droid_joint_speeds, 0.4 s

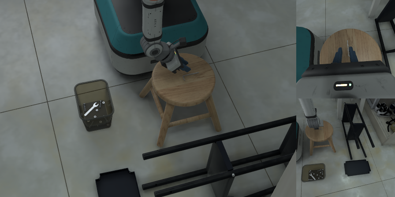R joints 19 58 119 -111 -41 5, 458 11 311, 1 65 -76, 100 -2 0, 22. Torso joints 99. Camera 1569 -505 1840, -54 18 -82, 29 96 1

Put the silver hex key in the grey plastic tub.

[-0.06, 0.21, -0.15, 0.06, 0.02, -0.08, 0.83, 0.000]
